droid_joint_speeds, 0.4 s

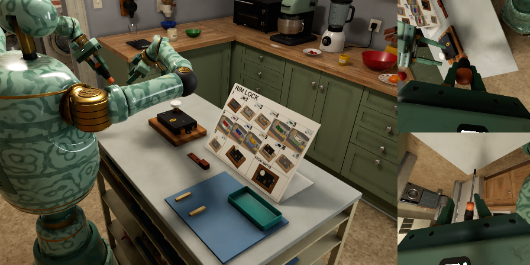R joints 94 21 -82 82 -81 77 -95, 481 50 265, -18 68 -71, -81 -51 -28, 46. L joints -51 121 67 124 128 -61 -78, 419 147 296, 23 -52 -82, -35 74 -57, 28. Torso joints 388. Base. Camera -457 -935 797, 71 48 -52, 56 -83 0

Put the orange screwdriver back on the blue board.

[-0.10, -0.12, 0.13, -0.16, 0.34, 0.19, 0.37, 0.58, 0.00, 0.00, 0.00, 0.00, 0.00, 0.00, 0.00, 1.00, 0.000, 0.000, 0.000, 0.000]
